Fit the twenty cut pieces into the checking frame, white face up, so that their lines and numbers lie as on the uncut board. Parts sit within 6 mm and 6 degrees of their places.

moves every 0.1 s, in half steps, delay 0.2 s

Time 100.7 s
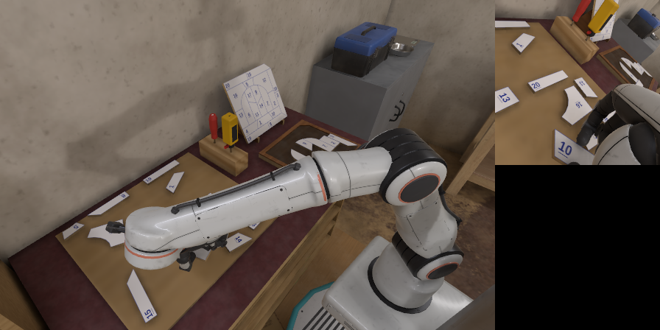C542 R472663350497600498535503594014t525542655i525591656m509564590r486560580l469559572e567577336

R572472581502480498500
R574474586502480498500
R574476586502480498500
R572476585502480500500
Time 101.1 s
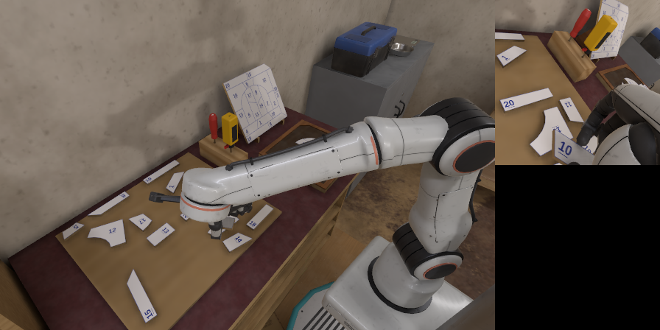C542 R487656367498600498520503598014t525542655i525591656m509564590r486560580l469559572e587568343

R570476583502480500500
R572478585502480498500
R572480587502480498500
R570482587502480500500
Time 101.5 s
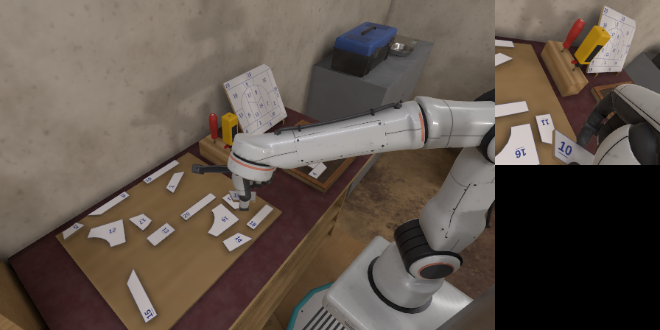C542 R502651386498600497504503600014t525542655i525591656m509564590r486560580l469559572e608565345

R570482589502480500500
R570484589504480500500
R570486589504478500500
R570490587502478500500
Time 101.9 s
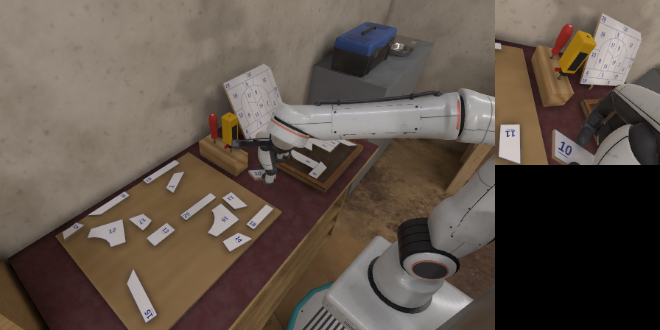C542 R517647404498600497488503599014t525542655i525591656m509564590r486560580l469559572e623566340

R572494587502480500500
R572496587502480500500
R574502586504480500500
R572506581504482500500
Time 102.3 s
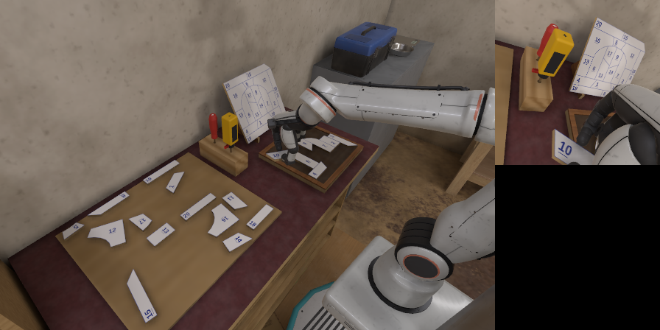C542 R531645423499600497472503596014t525542655i525591656m509564590r486560580l469559572e627567332

R573512575502482500500
R571516571502482500500
R570522563502484500500
R572524559502484500500
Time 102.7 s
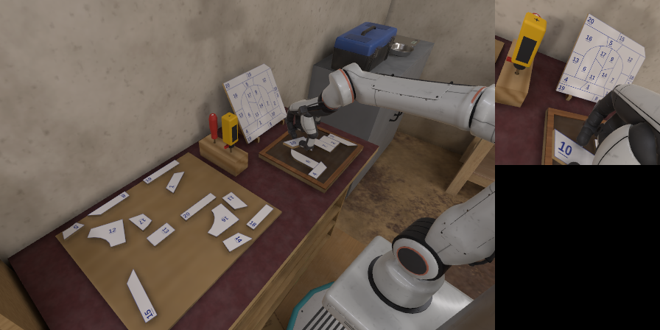C542 R546646441499600497458502591014t525542655i525591656m509564590r486560580l469559572e621567329

R574530557502482500500
R576534556502482500500
R578540554502480500500
R582546552502480500500
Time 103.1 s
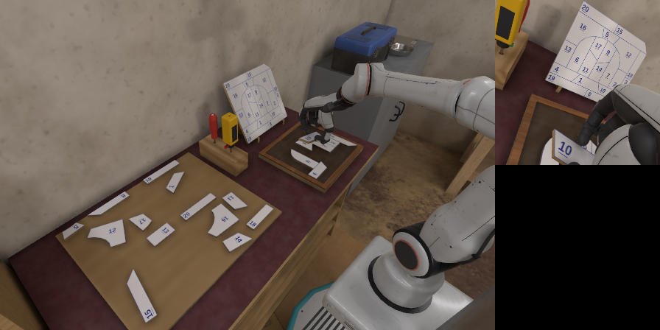C542 R562651454499600497446502584014t525542655i525591656m509564590r486560580l469559572e614565334

R585552550502480500500
R583556544502480500500
R581560542502478500500
R573560537502480500500
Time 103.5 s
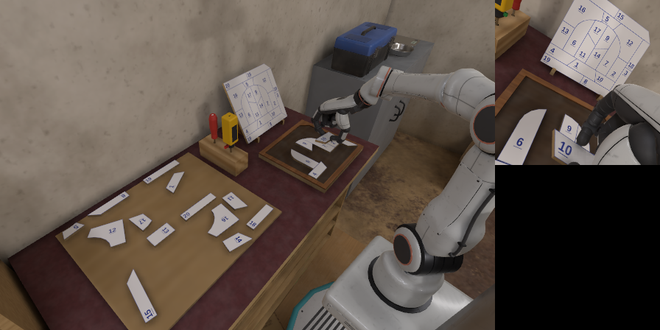C542 R579661466499600498434501575014t525542655i525591656m509564590r486560580l469559572e611565348

R556552526502486498500
R535540515502492498500
R516522505
R504506500
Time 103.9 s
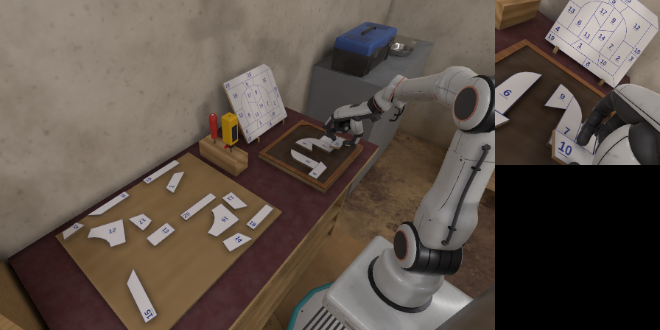C542 R595674474499600498424500566014t525542655i525591656m509564590r486560580l469559572e613567364

hold
hold
hold
hold
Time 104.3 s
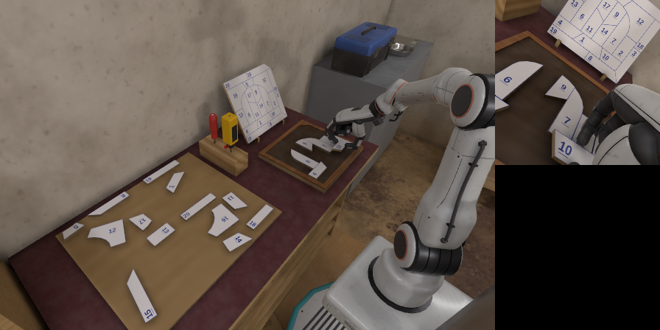C542 R597677475499600499424500564014t525542655i525591656m509564590r486560580l469559572e614568367

R498500498
hold
hold
hold
R502504496500502498500
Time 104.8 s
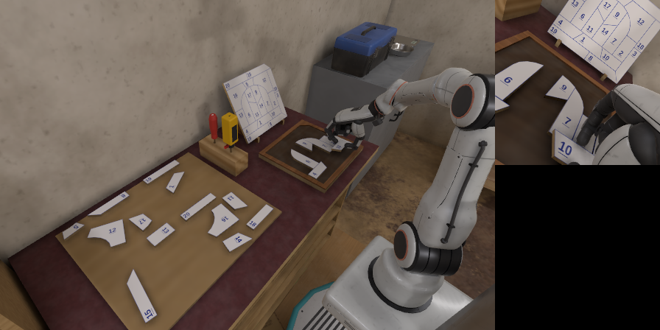C542 R596677475500600499424500565014t525542655i525591656m509564590r486560580l469559572e614567367

R502506494500504498500
R502506494
R500504498
R500506500
R500506498502500500500
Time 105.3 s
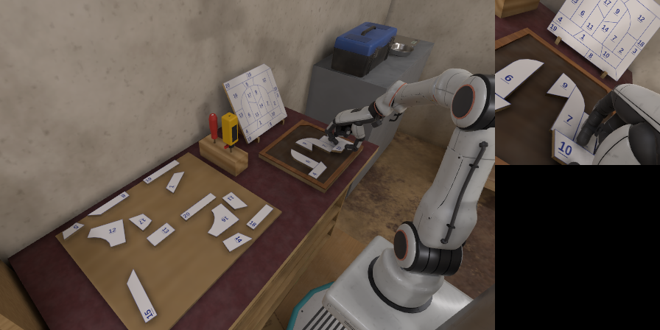C542 R597678474500600499425501566014t525542655i525591656m509564590r486560580l469559572e614567366

R500506498506500504500
R500504500507500509500
R500504500507500509500
R500502498t500509497i501491497
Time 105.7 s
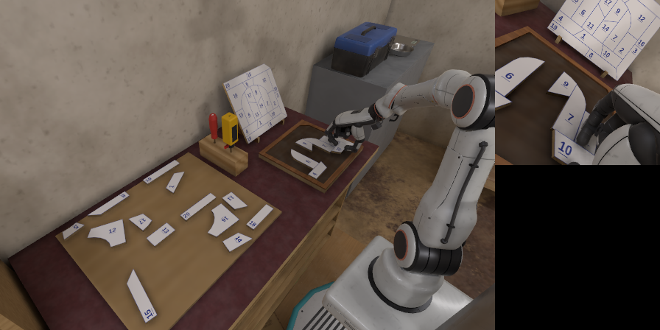C542 R597679475499600500425499566014t525542655i525591656m509564590r486560580l469559572e614567366

Rt500503499i500497499
R500500498t500499500i500501500
Rt500498500i500502500
hold
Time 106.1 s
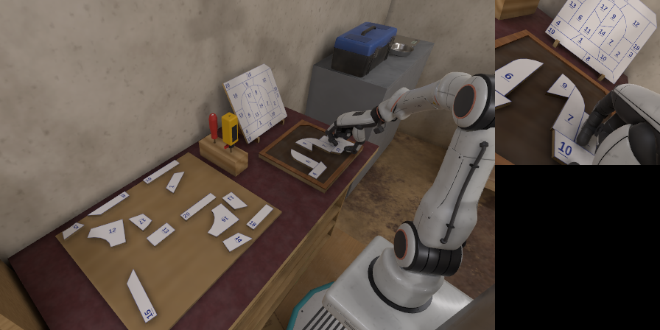C542 R597680475495600504425494566014t524542655i524591657m509564590r486560580l469559572e614567366

Rt500498500m500499505r500498503l500499502
Ri500501500m500498510r500497509l501497508
Rm500498511r500500507l501498505
Rm499500508r500499504l501497505
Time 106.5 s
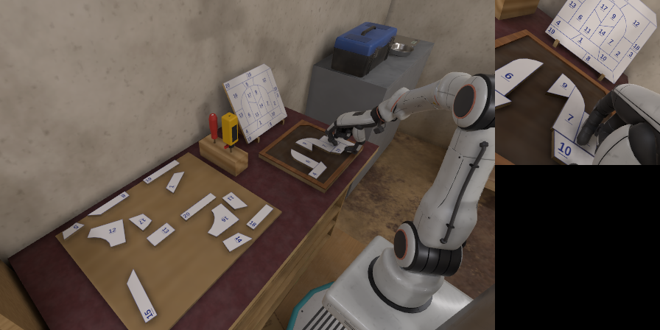C542 R597680475495600504425494566017t524540655i524593657m509564591r486560580l469559572e614567366

Rm499500505r500500503l501498504
Rm500500503
R498496498m500500502r500500503l501500503
R492484495r500500503
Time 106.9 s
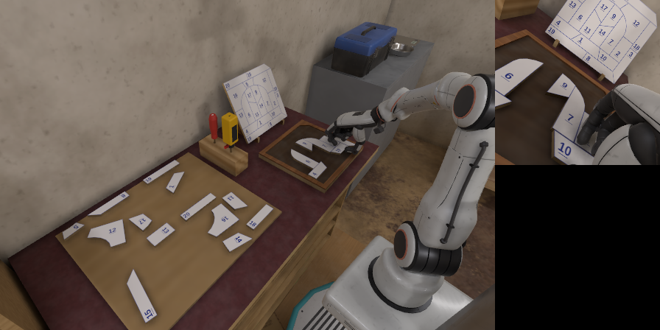C542 R597680475495600504425494566017t524539655i524594657m509562603r486558588l470555580e614567366

R481468489m500500501r500500503l500500502
R452464472r500499502l500501502
R425468456t499497500i499503500
R411478449t499492500i499507500
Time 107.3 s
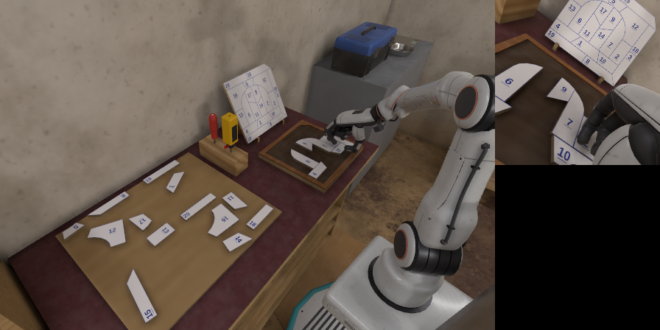C542 R595677474495600504425494566017t524539655i524594657m509562605r486558592l470555583e614567363

R406486447t499493500
R404492445
R404494445500498502500
R406494447500492502500
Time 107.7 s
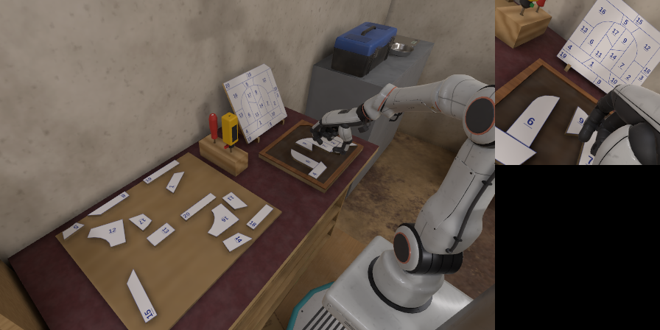C542 R577672464496600504425494566027t523533655i523600657m509562605r486557594l470556585e611565350

R408494447500484500500
R406494447498480500500
R405494449498480502500
R403494449498478502500
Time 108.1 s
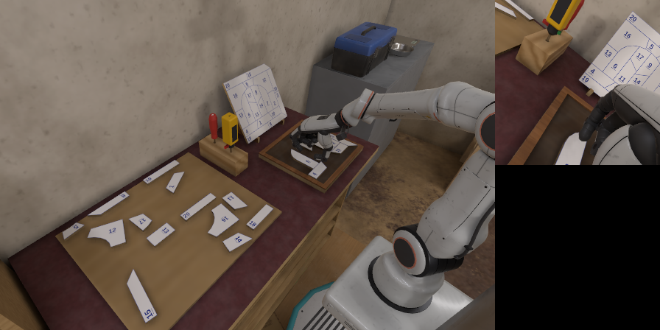C542 R556671452496600504421495561028t523532655i523601657m509562605r486557594l470556585e611565343

R404494447498478502500
R406494447498480502500
R405492449500480502500
R405492449500478502500
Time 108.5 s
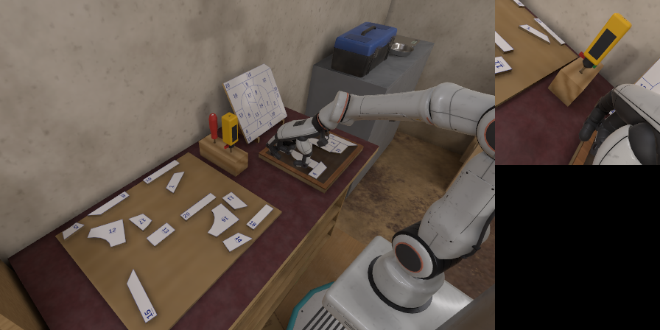C542 R535669440497600502413496549028t523532655i523601657m509562605r486557594l470556585e612565343

R404492447498478502500
R405494449498480502500
R403494449498480502500
R405494449498480502500
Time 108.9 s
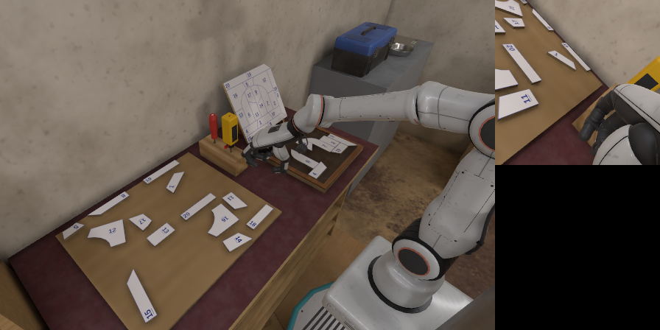C542 R515668428498600502406497535028t523532655i523601657m509562605r486557594l470556585e609565347

R405494449500480502500
R405496449500480502500
R405496449498480502500
R405498449498478504500
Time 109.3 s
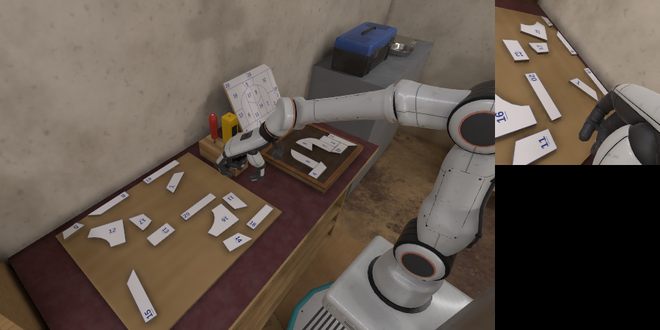C542 R494667417498600501402498520028t523532655i523601657m509562605r486557594l470556585e602565352

R403498449498478504500
R405500449500480502500
R403502449500480502500
R405504449500480502500
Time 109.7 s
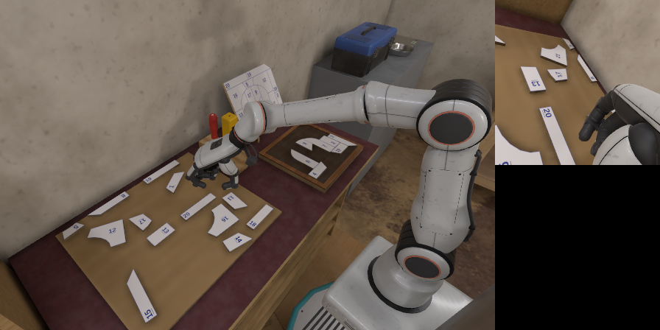C542 R473666405499600500400499505028t523532655i523601657m509562605r486557594l470556585e590568357

R405506451498480502500
R407508449498480502500
R407512449500480502500
R407514449500480504500
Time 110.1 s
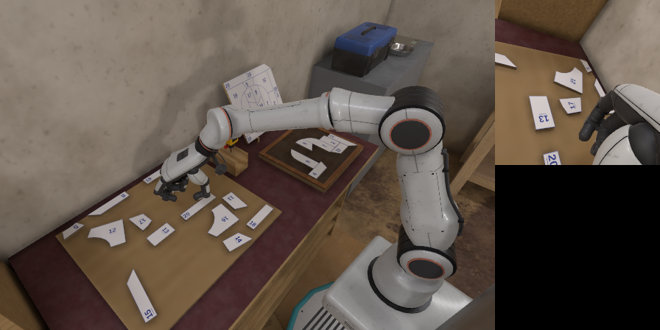C542 R452667393500600500401500490028t523532655i523601657m509562605r486557594l470556585e575574361

R407516451498480504500
R407518451500480502500
R409522451500480502500
R413526452500482502500
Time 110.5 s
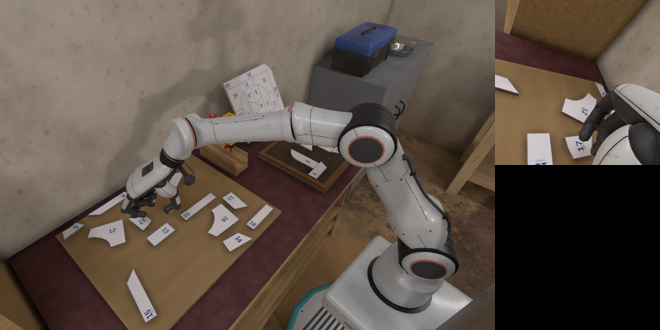C542 R432670381500600500403500475028t523532655i523601657m509562605r486557594l470556585e558584363

R419530458498482504500
R436530467498488504500
R457530479500494504500
R481518491
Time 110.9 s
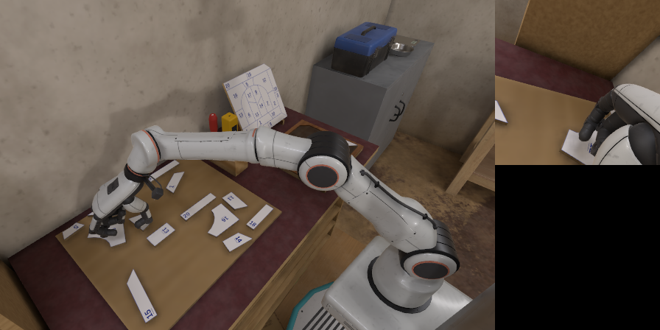C542 R413676370501600500408501461028t523532655i523601657m509562605r486557594l470556585e541602362

R494506500
hold
hold
hold
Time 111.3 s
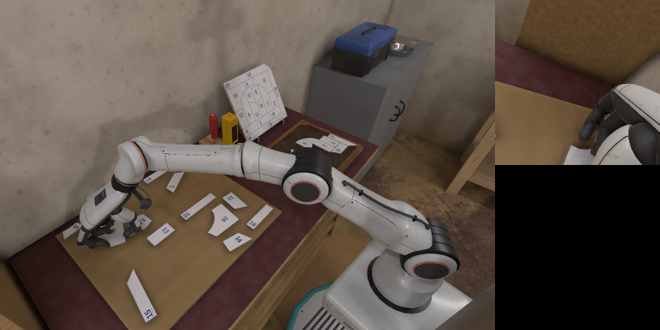C542 R407680367500600500409500458028t523532655i523601657m509562605r486557594l470556585e535610362

hold
R504498502
R506496502
hold
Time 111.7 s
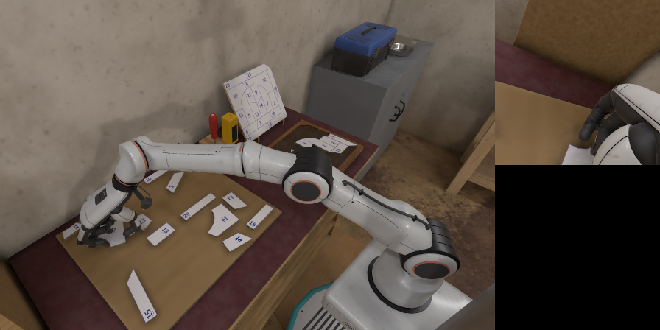C542 R406680367499600500409500459028t523532655i523601657m509562605r486557594l470556585e536610362

hold
hold
R502504498500500498500
R500510498498502498500
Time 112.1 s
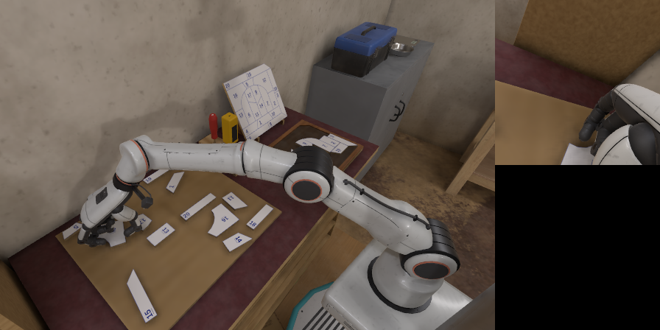C542 R407680367499600500409500459028t523532655i523601657m509562605r486557594l470556585e536609362

R502514498
R502512500500500500500
R504506500
hold
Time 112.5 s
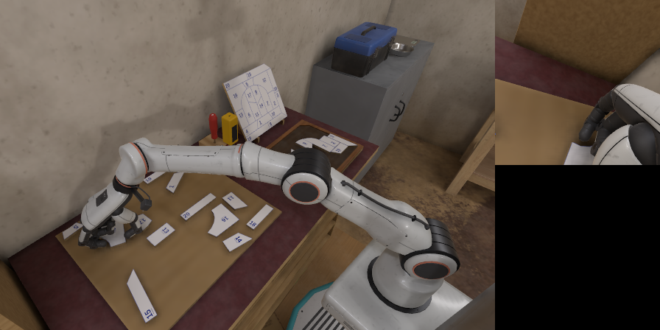C542 R407682367501600500409500459028t523532655i523601657m509562605r486557594l470556585e535610362

hold
R502498498t501506500i500498500
R502500498t501508500i501492500
Ri501493500
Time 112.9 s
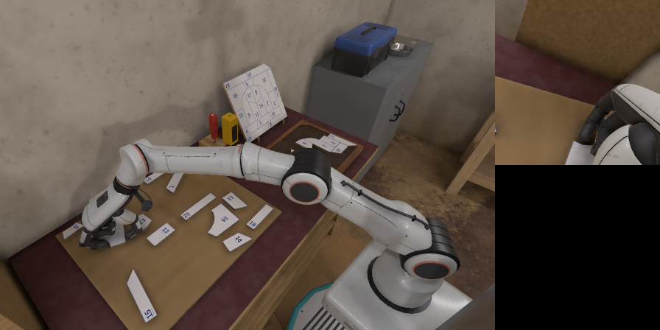C542 R407683367501600500409501459028t523532655i523601657m509562605r486557594l470556585e535611362

Rt500499500i501495500
Rt500501499i500497498l500500499
Rt500508497i501492496m500500496r500501497l500500497
Rt501515495i502488494r500500496l501500496
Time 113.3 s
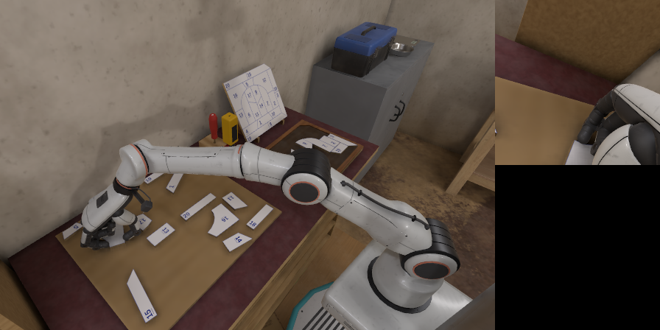C542 R407683367501600500409501459021t524536655i524595657m509562605r486557594l470556585e535611362

Rt501515494i502487494m500500495r500500496l501501496
Rt502516494i503485494m500500495r500500496l501501496
Rr499500496l501501497
Rm500500496r499501496l500501497
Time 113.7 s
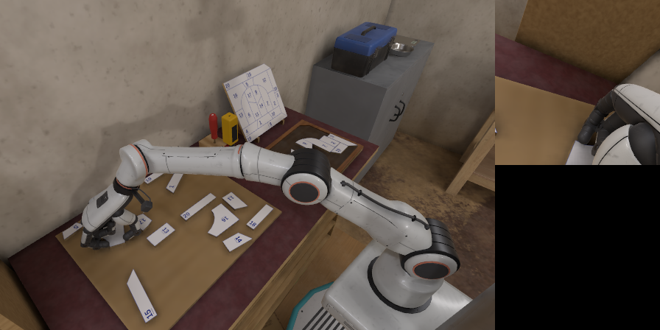C542 R407683367501600500409501459020t524537655i524595656m509562600r486557589l470556580e535611362

Rm500500496r500501496l500501497
hold
R502496500m500500496r500501496l500501497
R504482500
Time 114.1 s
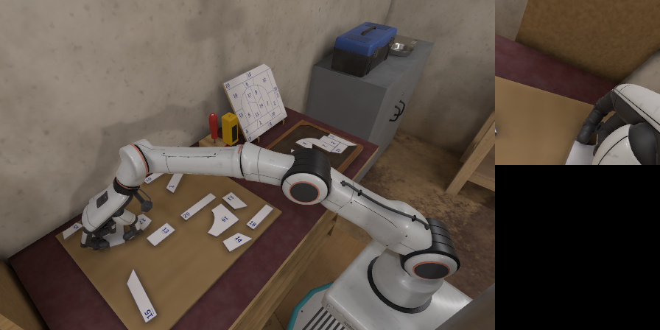C542 R407683367501600500409500459020t524537655i525595656m509562594r486558584l470558576e535611362

R506464502m500501497r499501497l500501498
R516438505
R527422510500498500500m500502498r499502499l500501499
R547418517500494500500
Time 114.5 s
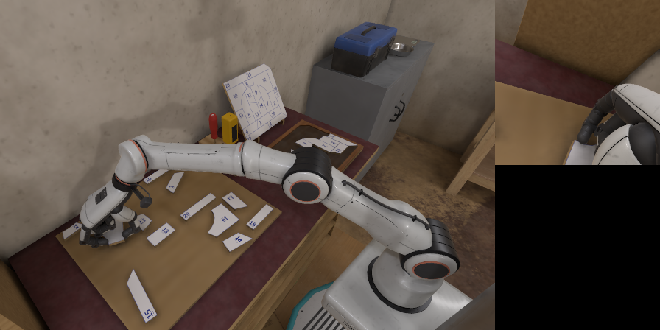C542 R407679367501600500409501459021t524537655i525595657m509563590r486559580l469559573e536610362

R562432525500492498500
R574448531500492498500
R576464532498492498500
R562478527
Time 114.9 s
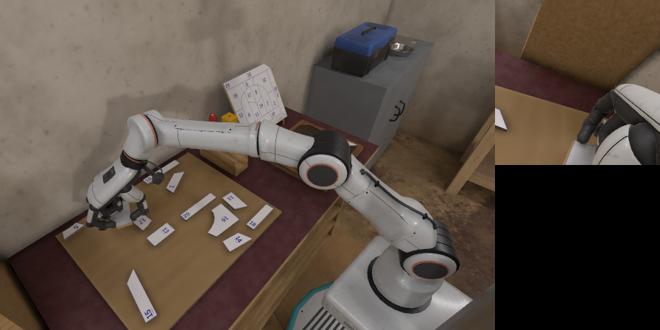C542 R417663372500600500410500455021t524537655i525595657m509564589r485560580l469560573e543599363

R543488519500496498500
R523496510
hold
hold
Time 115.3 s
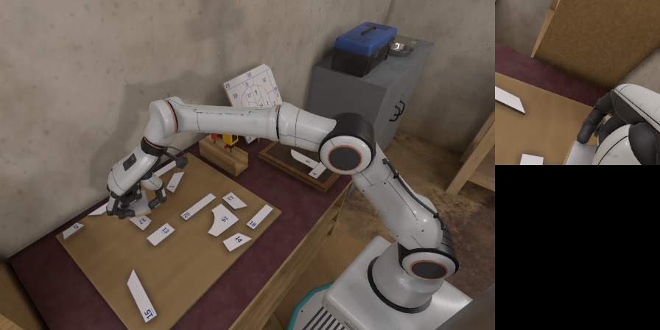C542 R429659377500600500412500452021t524537655i525595657m509564589r485560580l469560573e553589364

hold
hold
hold
B500497500
B498488500
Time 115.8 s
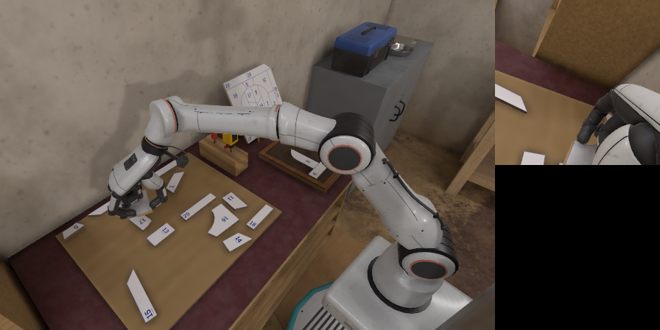C542 R429659377501600500412501452021t524537655i525595657m509564589r485560580l469560573e553589365

B496475500
B493462500
B491452500
B490445500
